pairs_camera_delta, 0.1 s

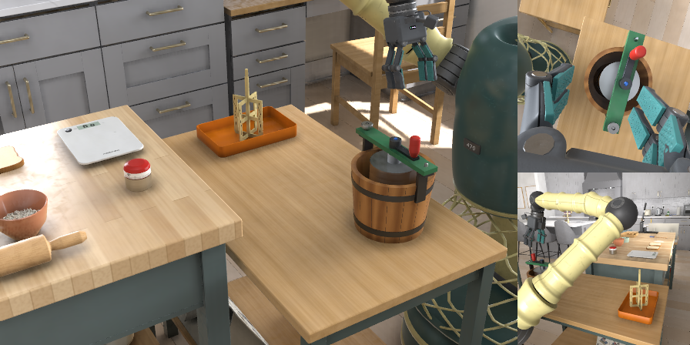R 352 -214 1636, 18 96 23, -88 26 -40, 80. Camera 1010, -2 -86 -50

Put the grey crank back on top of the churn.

done
